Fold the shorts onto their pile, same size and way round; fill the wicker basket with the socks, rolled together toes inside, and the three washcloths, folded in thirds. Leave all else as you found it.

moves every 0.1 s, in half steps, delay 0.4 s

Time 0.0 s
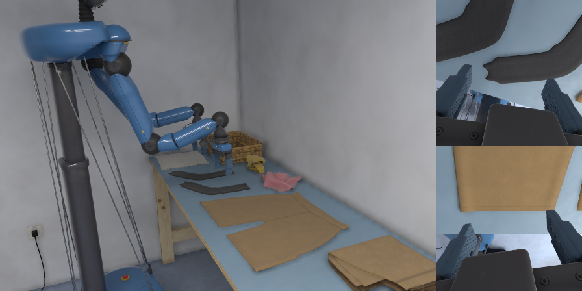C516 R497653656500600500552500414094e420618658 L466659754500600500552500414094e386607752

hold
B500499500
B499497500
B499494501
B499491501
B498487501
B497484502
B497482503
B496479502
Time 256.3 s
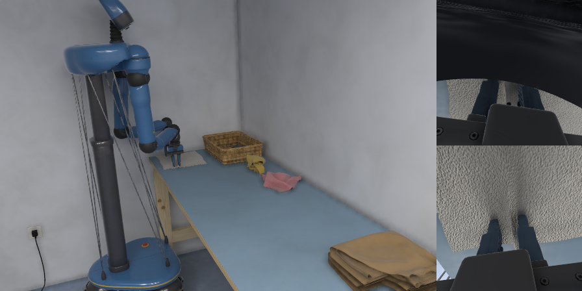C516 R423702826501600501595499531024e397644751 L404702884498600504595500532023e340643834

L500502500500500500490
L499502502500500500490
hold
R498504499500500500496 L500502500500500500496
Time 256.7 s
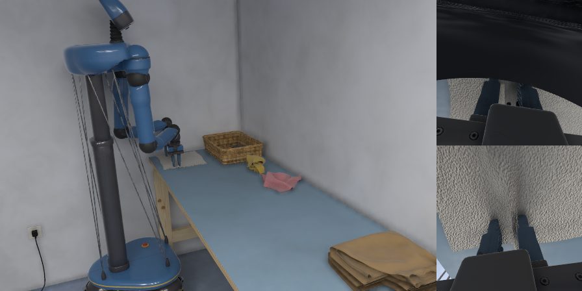C516 R423702826500600500595500531024e397644751 L403702884499600504595500532025e340643834

hold
hold
hold
R499504497500500500494 L500502500500500500494
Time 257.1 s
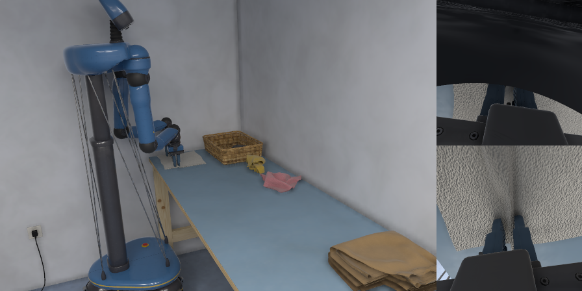C516 R423702826500600500595500531013e397644751 L403702884499600504595500532016e340643834

R499504497500500500494 L500502500500500500494
hold
hold
hold
hold
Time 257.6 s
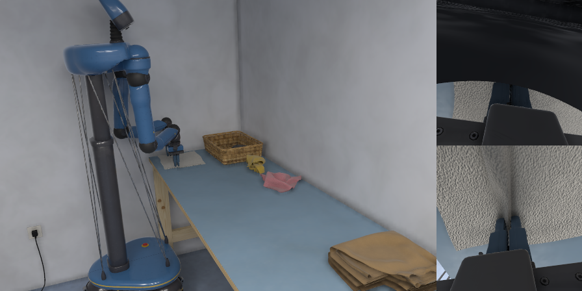C516 R423702826500600501595499531006e397644751 L403702884499600504595500532006e340643834

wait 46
R501496498498498499500 L502496501
R504488498 L504488500499500497500
R505482499499500497500 L505480499498500496500
R505476499500500496490 L505474499499500495500
R505472499501498494500 L507472500499500495500
R508470498501498494500 L505472499499500495500
R508470498501498494500 L507470500500500493500
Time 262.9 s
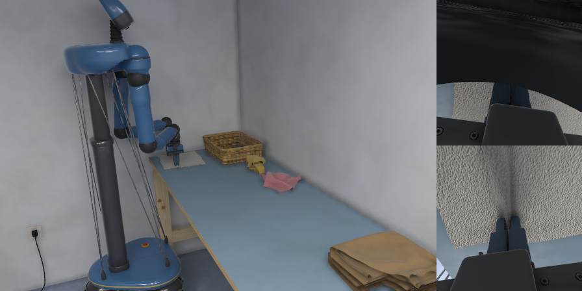C516 R423701826501600500595499532006e397644750 L404701884500600504595499532006e340643834

R511468497501498494500 L510468499501500491500
R515464498502500492500 L514466499502498492500
R522462499504500489500 L519462500504498489500
R529458498505498484500 L526456499505500484500
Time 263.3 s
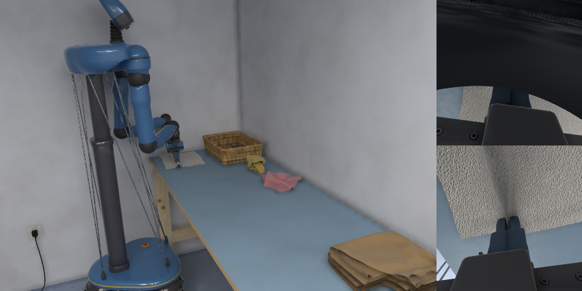C516 R425695826505600501594495532005e397644750 L405695884504600502595496532006e340643834

R533454499506498482500 L532452498506500482500
R538450499507498481500 L537450496507498481500
R540450498508498479500 L539452497508498479500
R540454498508500479500 L536454498507498481500
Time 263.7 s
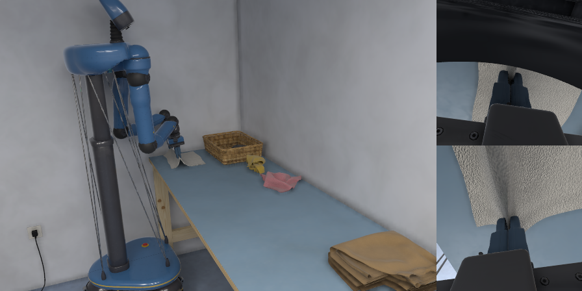C516 R428688826511599503594489533005e396644749 L408687883511599504594488532005e339643833

R536458498507500481500 L534458497506498482500
R529466498505498484500 L529466498506500485500
R521474501503500488500 L520474498504500489500
R512486500502500492500 L510486499
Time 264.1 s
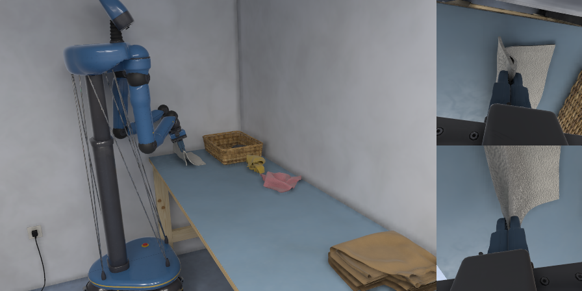C516 R436677825524597509591474534005e396644749 L416677883525596509591474532005e338643834

R504494500
L500500500501500498500
hold
hold
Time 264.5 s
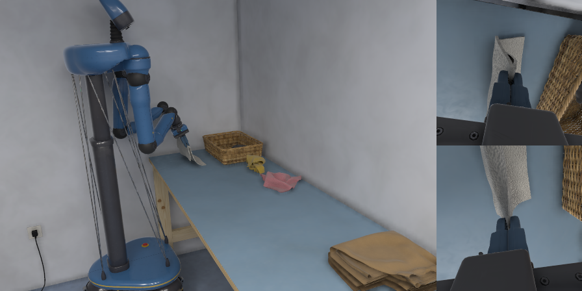C516 R443670825535593512587463533005e396644748 L422669882535593513587463532005e338643834

hold
hold
hold
hold
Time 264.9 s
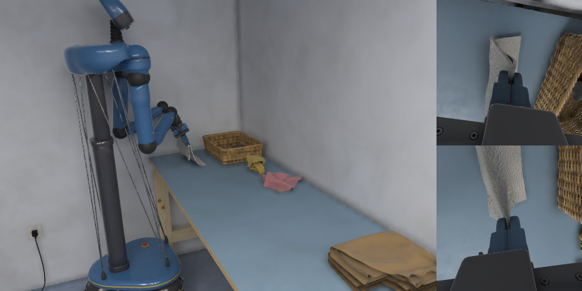C516 R443669825536592513586462533005e396644748 L422669882536592513587461531005e338643834

hold
hold
hold
hold
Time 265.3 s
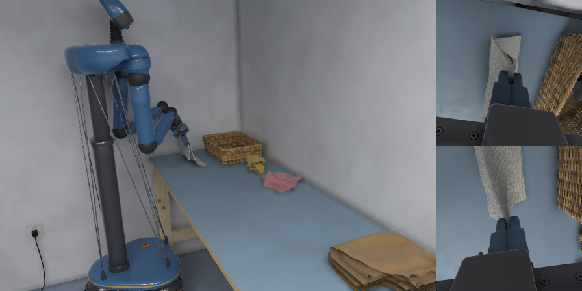C516 R443669825536592513586462533005e396644748 L422669882536592513587461531005e338643834

R508484502503500495500 L506484501502500497500
R517468503503500490500 L514468504503500490500
R521456503505500487500 L520456505504498489500
R525448505506498485500 L523448504505498487500
